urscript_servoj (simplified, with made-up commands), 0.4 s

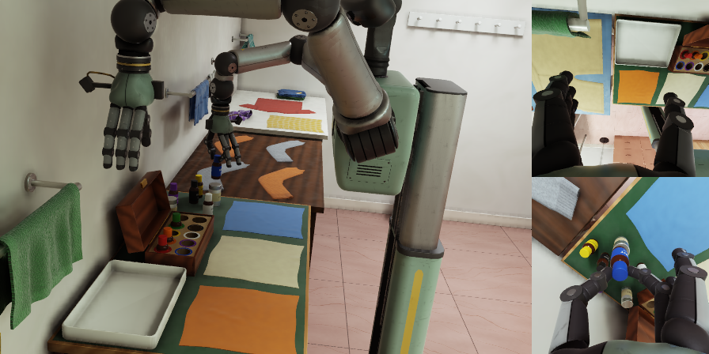R joints 119 60 -123 108 -78 11 -9, 492 -370 176, 1 0 -100, -81 59 -1, 17, tips 0 -19 145, 23 79 145, 0 16 146, -23 78 145. L joints -24 146 22 84 -80 51 -158, 521 423 424, 0 0 -100, 0 -100 0, 126, tips 0 76 145, 23 -74 147, 0 -74 147, -23 -74 147. Torso joints 739. Base. Camera 208 1389 733, 6 -94 -33, -99 -9 8
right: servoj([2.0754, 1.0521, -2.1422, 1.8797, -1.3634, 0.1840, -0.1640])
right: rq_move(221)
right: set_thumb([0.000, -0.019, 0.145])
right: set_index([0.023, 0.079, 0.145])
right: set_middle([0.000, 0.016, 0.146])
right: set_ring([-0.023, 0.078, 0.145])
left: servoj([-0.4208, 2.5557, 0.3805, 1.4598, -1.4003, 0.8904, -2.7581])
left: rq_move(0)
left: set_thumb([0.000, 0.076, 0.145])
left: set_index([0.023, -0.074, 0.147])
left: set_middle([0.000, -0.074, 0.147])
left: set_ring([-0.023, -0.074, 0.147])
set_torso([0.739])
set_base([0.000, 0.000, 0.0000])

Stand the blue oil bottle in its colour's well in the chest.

right: servoj([2.0530, 0.8839, -2.1193, 1.9589, -1.2934, 0.2114, 0.1082])
right: rq_move(250)
right: set_thumb([0.000, -0.007, 0.140])
right: set_middle([0.000, -0.003, 0.138])
right: set_ring([-0.023, 0.078, 0.144])
left: servoj([-0.4196, 2.5539, 0.3813, 1.4618, -1.4000, 0.8890, -2.7570])
set_base([0.000, 0.000, -0.0007])
